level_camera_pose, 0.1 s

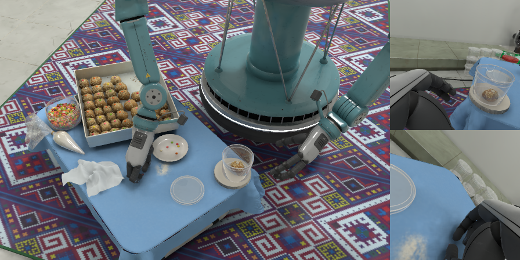R -130 850 653, -4 100 -1, -39 -2 -92, 2, tips 18 34 106, 18 60 108, 7 43 74. L 235 814 689, -73 66 18, 24 0 97, 92, tips 15 7 124, 21 -100 125, 4 -100 125. Camera 851, 1 72 70, 100 -2 0
R467712413496600499461498408002t500500500i500500500m500500500 L559703422427566518524500597092t500500500i500500500m500500500

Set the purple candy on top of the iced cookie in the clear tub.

R468713413i500499499 Lt500501500
